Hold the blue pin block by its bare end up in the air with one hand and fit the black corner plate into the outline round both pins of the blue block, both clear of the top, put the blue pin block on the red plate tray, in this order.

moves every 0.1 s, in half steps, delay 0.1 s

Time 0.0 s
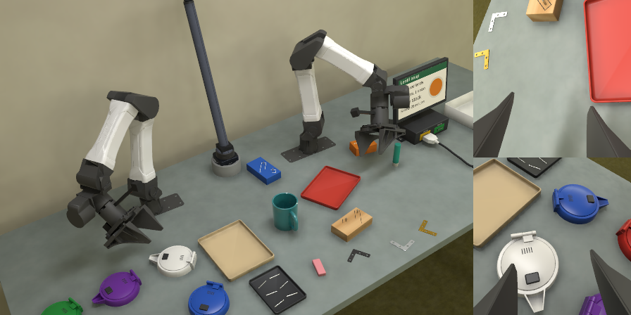C536 R432744500568565465474477406075 L589745581489571431439550561075

hold
L497492499502504496500
L491480501503512491500
L480470506508522483500
L464462512511532476500
L446466517512538475500
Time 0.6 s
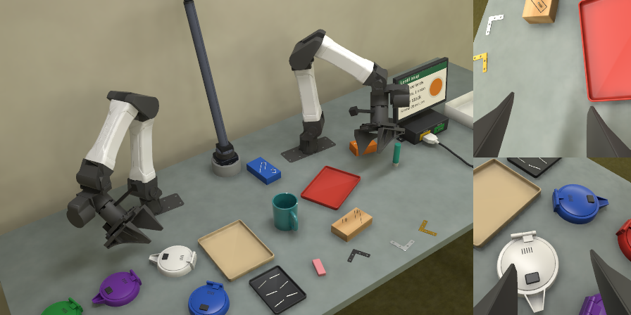C536 R432744500568565465474477406075 L587743581487573433444551566075

L431474522513540477500
L421482526514540478500
L416486529514540478500
L412490530516540477500
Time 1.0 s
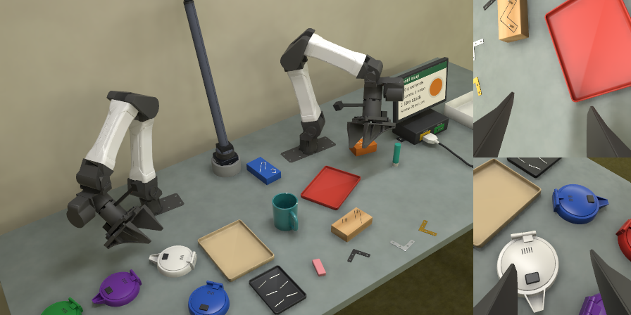C536 R432744500568565465474477406075 L576739584482579442466551579075

L407496533516540477500
L402502534516538477500
L401506535516538480500
L402508534516538480500
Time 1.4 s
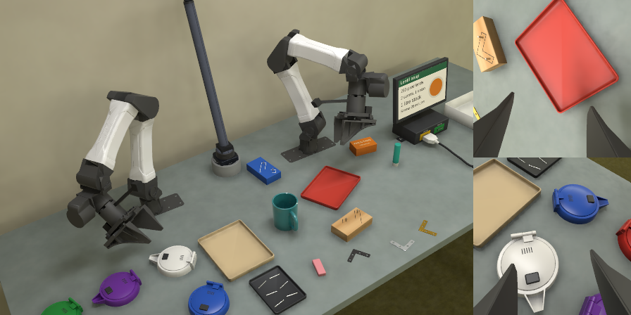C536 R432744500568565465474477406075 L562738589482586452492547588075

L402510534516536480500
L404512533517536479500
L405514534517536479500
L407518530516536477500
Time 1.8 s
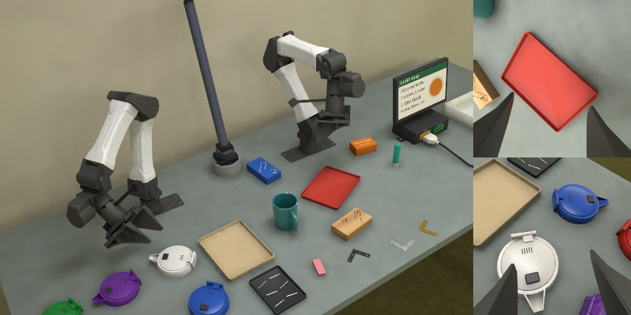C536 R432744500568565465474477406075 L545738594483591463519540590075

L411522525516534477500
L411520521513534477500
L410516519511534476500
L405518520511536476500
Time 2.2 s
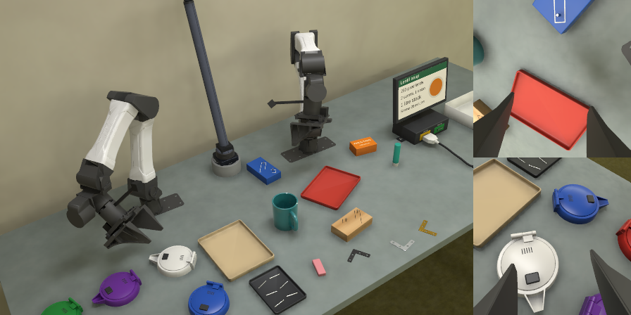C536 R432744500568565465474477406075 L529741599487596474543529585075

L402520519510536479500
L402526519508536480500
L405536523511536481500
L412546523511536481500
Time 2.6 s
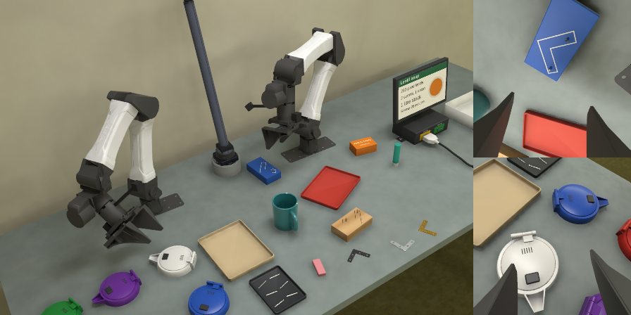C536 R432744500568565465474477406075 L514745603496598483565515575075

L425556521511536481500
L446560517509528484500
L467560512505516489500
L483548507
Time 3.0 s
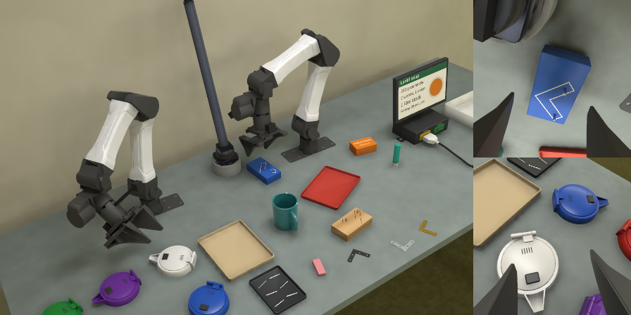C536 R432744500568565465474477406075 L502754607505599490579502561075

L496534508502502496500
hold
hold
L504510502
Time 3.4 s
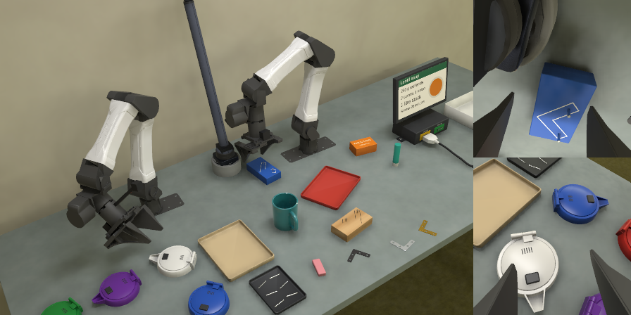C536 R432744500568565465474477406075 L499760608506599491581500558075

L509514503506500498500
L515520504512500499500
L517528503516502499500
L518534502516502499500
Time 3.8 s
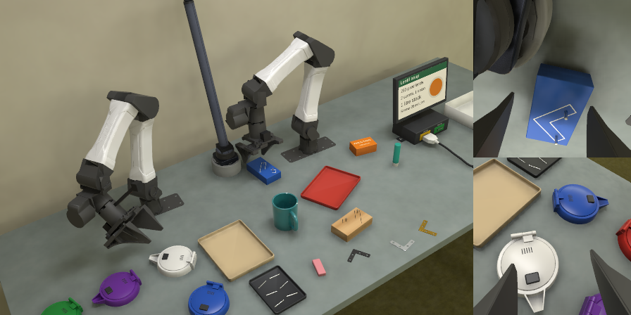C536 R432744500568565465474477406075 L500761608507600494581498558075

L514538503513502498500
L509540503
L506538501
L504534499
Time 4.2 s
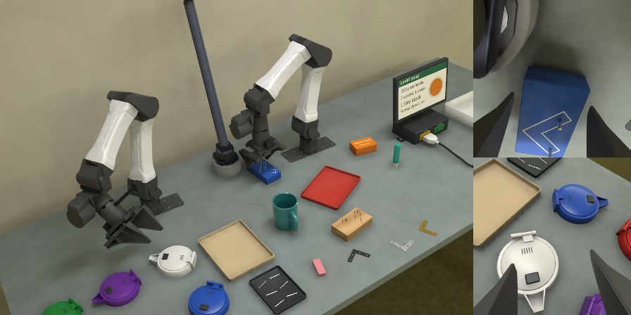C536 R432744500568565465474477406075 L503766608507600500582494557075

L503526501
L501520502
hold
L502510503
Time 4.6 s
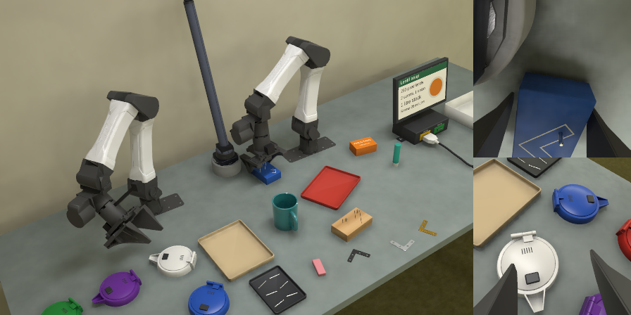C536 R432744500568565465474477406075 L503770608508600500582494557075

hold
hold
hold
L502504503503500501460
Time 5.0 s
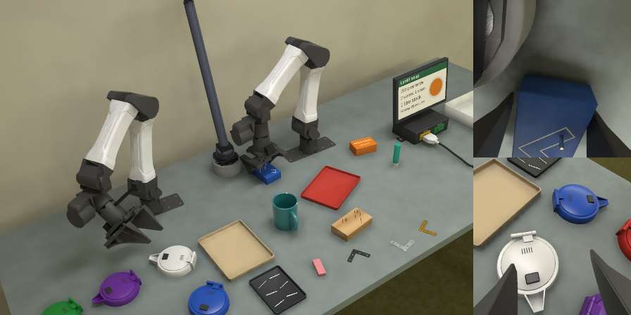C536 R432744500568565465474477406075 L503771608507600500582494557075

L502504503503500501460
L502504503502500499460
L502506503502500499490
L502506503502500499490
L502504503502500499490
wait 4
L504474495498502501500
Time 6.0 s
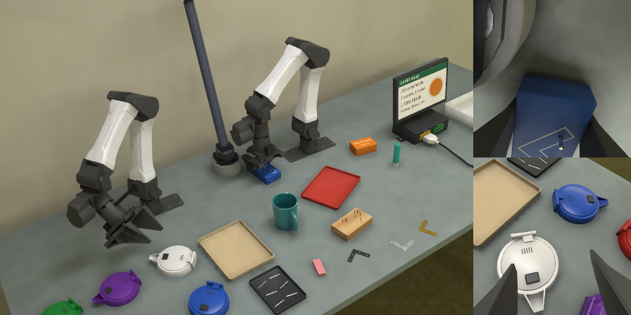C536 R432744500568565465474477406075 L503771608507600501582494557062

L508448487497504502500
L513434477497516502500
L516436463495530503500
L516450456497542502500
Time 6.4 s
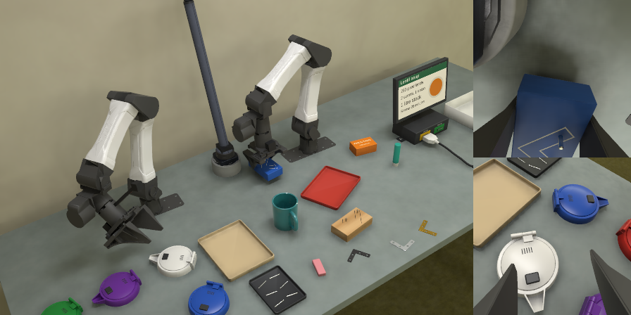C536 R432744500568565465474477406075 L505765607508600501584492553062

L517460453495546503500
L516470451496546501500
L516478451496546501500
L513484451496546501500
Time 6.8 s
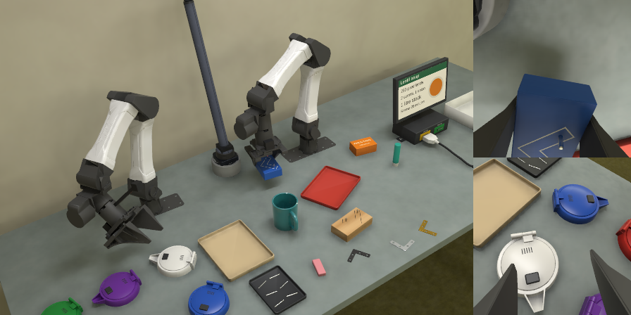C536 R432744500568565465474477406075 L508759600507600498595494529062

L512486449496546501500
L511490447493548500500
L511492447493548500500
L510494450493546500500
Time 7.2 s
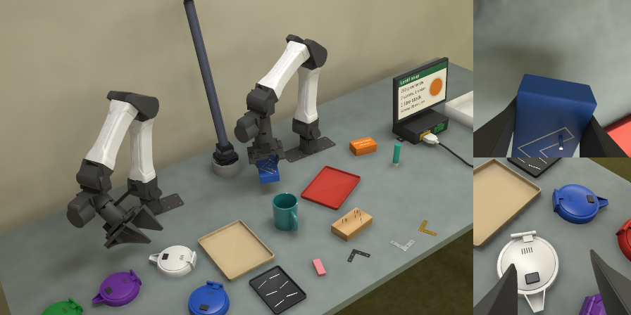C536 R432744500568565465474477406075 L510758594506600496600494502062

L509494448496546501500
L506496451496546501500
L503498450497548502500
L503500450495548503500
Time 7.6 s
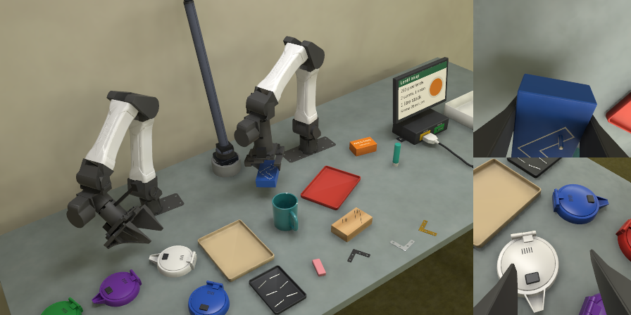C536 R432744500568565465474477406075 L512758587505600494597494475062

L503502450495546503500
L503502450494546502500
L503504450494546502500
L503506450495548503500
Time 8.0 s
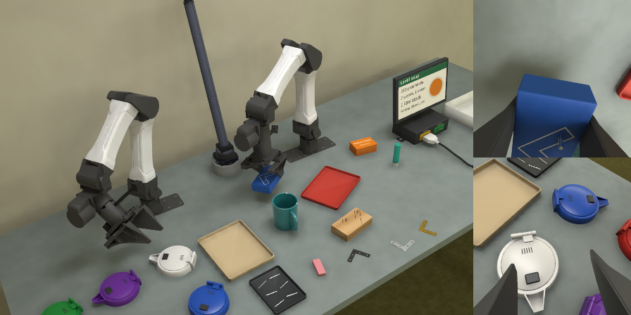C536 R432744500568565465474477406075 L513760581503600493586494450062

L502508453495546503500
L503510457497544502500
L502512463496540501500
L503514469496530501500
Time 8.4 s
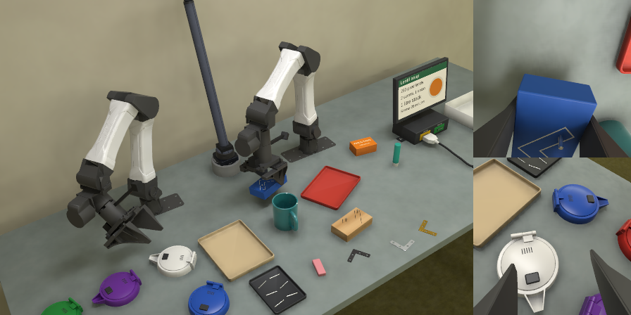C536 R432744500568565465474477406075 L515762575501600492570494429062

L502516474498520501500
L502514484498512501500
L502510492
hold
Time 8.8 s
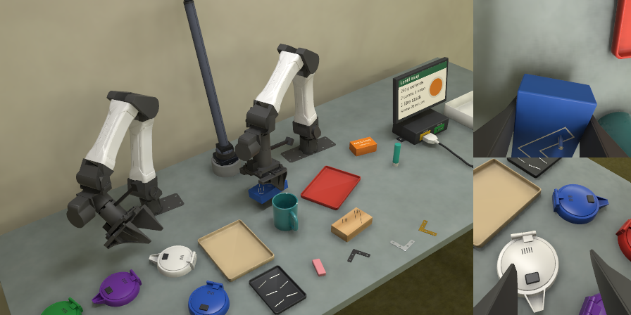C536 R432744500568565465474477406075 L515764572500600491561493421062

hold
L502502499501500504500
L503502501501502509500
L504504502503502512500
L502504503506502516500
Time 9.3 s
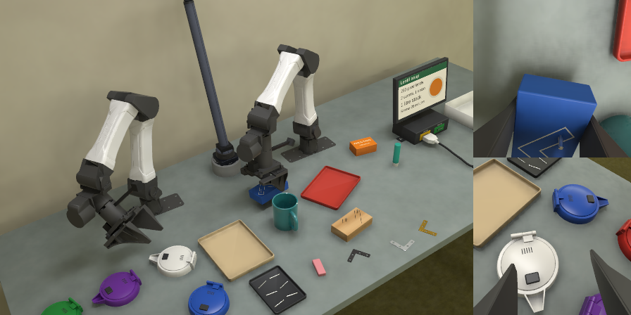C536 R432744500568565465474477406075 L516765573498600493560496420062

L501508504506502516500
L499512503506502513500
L499516503504502509500
L501520502503500508500
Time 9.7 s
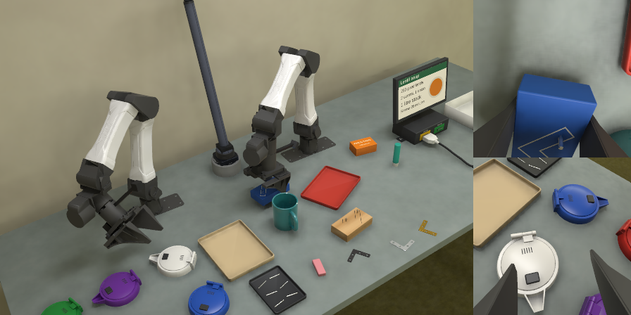C536 R432744500568565465474477406075 L516768575492600499560505420062

L501524502
L501524502
L500522500
L501516497
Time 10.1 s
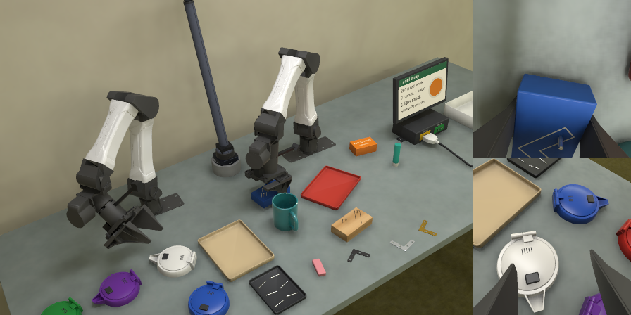C536 R432744500568565465474477406075 L516771575490599500560506420062

L502512499
L502512503
L503512505
L504514507
L504514507503500501500
L504514507503500501513
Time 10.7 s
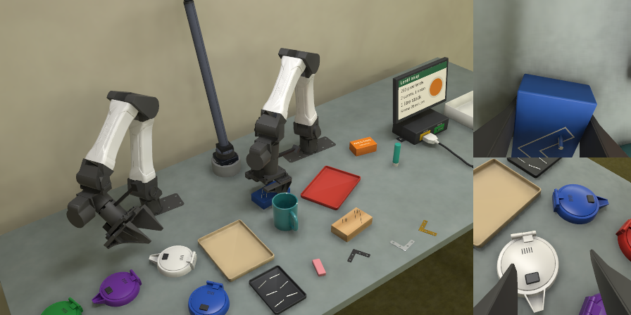C536 R432744500568565465474477406075 L516772575489599499560506420062

hold
hold
hold
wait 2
L499476498500500500500
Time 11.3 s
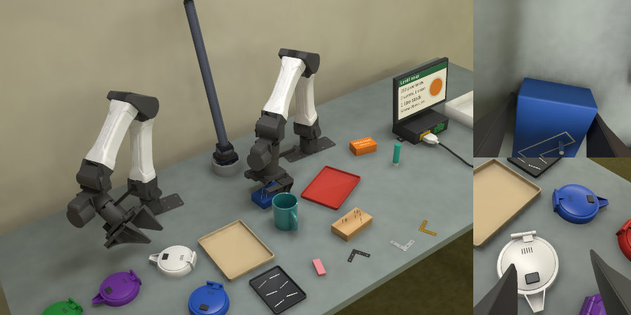C536 R432744500568565465474477406075 L517772575489599500560507420075

L500444493497500502500
L509410477496498505500
L520392458494496509500
L537400437494494513500
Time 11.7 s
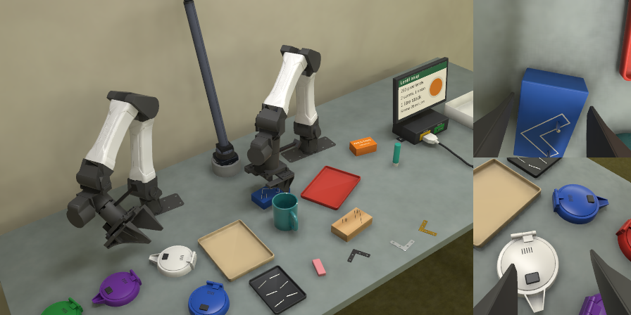C536 R432744500568565465474477406075 L518764574488599501560507421075

L553420421496492515500
L564440409494490516500
L570458403494490516460
L573474401494490516460
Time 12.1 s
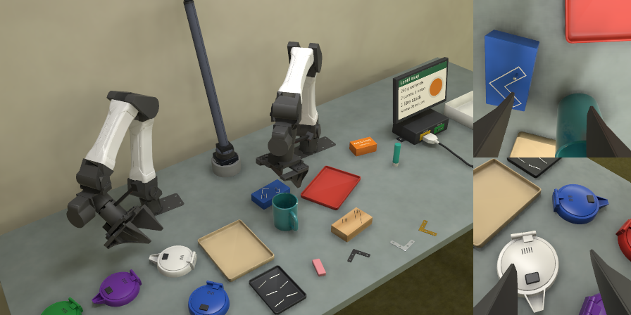C536 R432744500568565465474477406075 L526751561480598496564510424074

L575482400491490516466
L577490399488490515500
L578494397487490516500
L580502396486490514500
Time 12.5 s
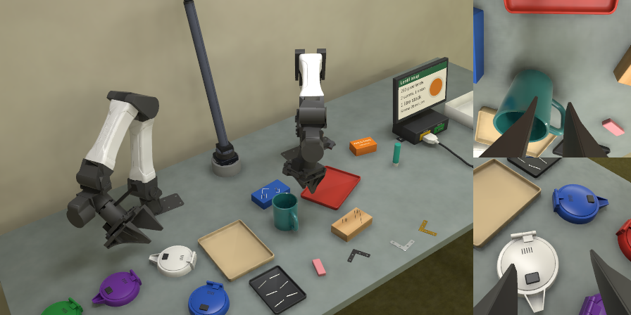C536 R432744500568565465474477406075 L538748544472595489568511427030

L582508392486488514500
L581518391483488511500
L580526389481490511500
L578538393479490509500
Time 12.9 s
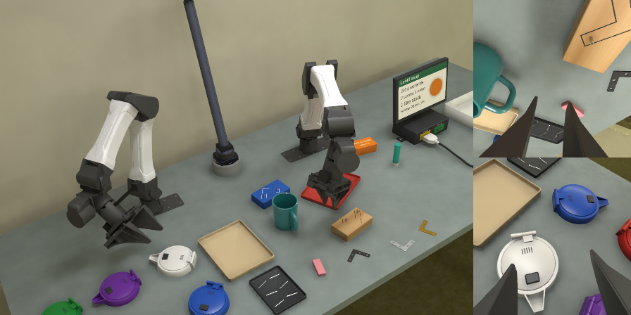C536 R432744500568565465474477406075 L551749526467592478572510431030

L574548398479490509500
L561560411481490508500
L548566425483490507500
L532572447
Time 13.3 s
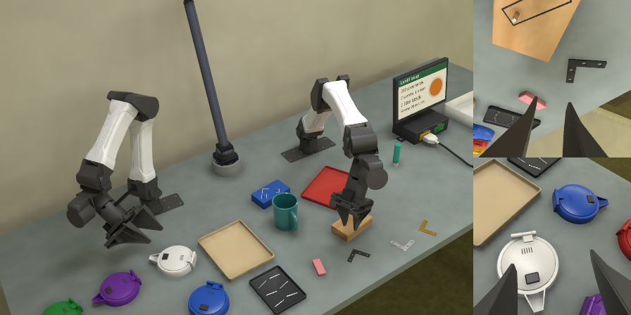C536 R432744500568565465474477406075 L562757510464587467576506435030

L519568468495496503500
L508552487
hold
hold
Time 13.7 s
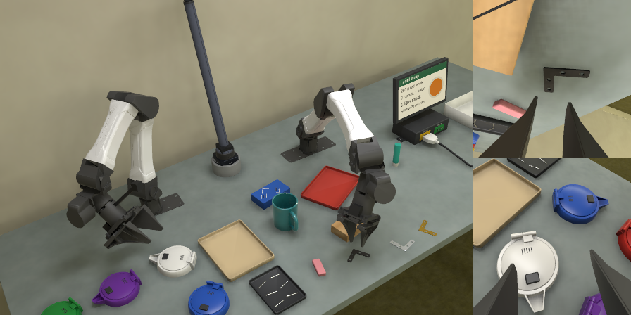C536 R432744500568565465474477406075 L565765504464585462577504436030

L501522504505498504500
hold
hold
L480532492503498508500
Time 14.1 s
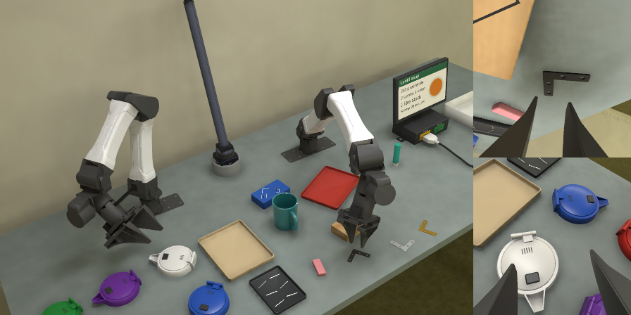C536 R432744500568565465474477406075 L565766504464586463577504436030

L465548480499496510500
L470560479
L477562487503498505500
L482560498507500503500
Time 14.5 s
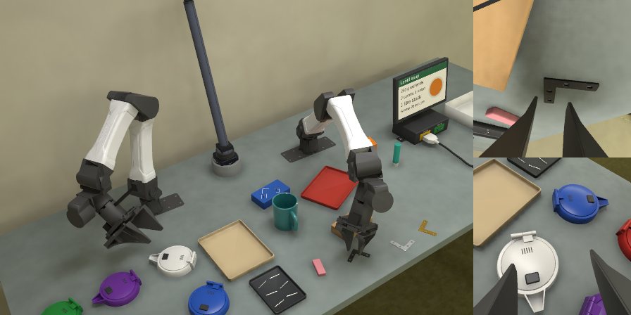C536 R432744500568565465474477406075 L562771502463584461578506438030

L484558508509500503500
L500500500500500500500
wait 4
L498510504503500501483
L497518507506500501479
L499520506
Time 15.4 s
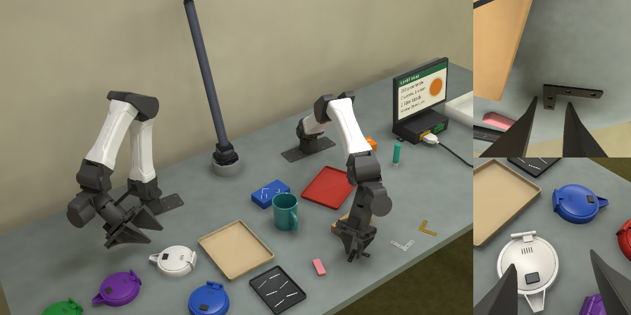C536 R432744500568565465474477406075 L562772501462584461578506438024

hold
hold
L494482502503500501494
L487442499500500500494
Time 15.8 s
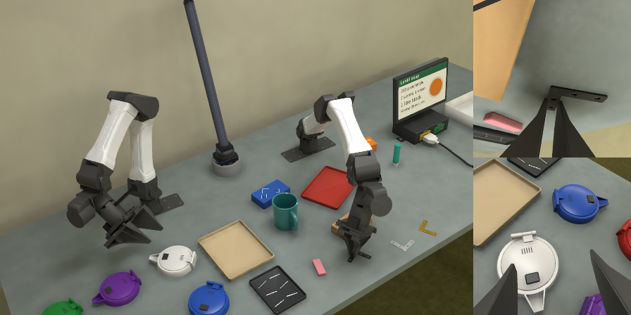C536 R432744500568565465474477406075 L562772501462584461578506438011

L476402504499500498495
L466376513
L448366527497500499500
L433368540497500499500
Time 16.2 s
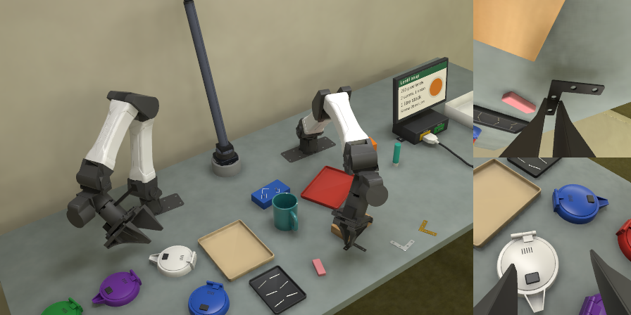C536 R432744500568565465474477406075 L558761504462585464578509438012

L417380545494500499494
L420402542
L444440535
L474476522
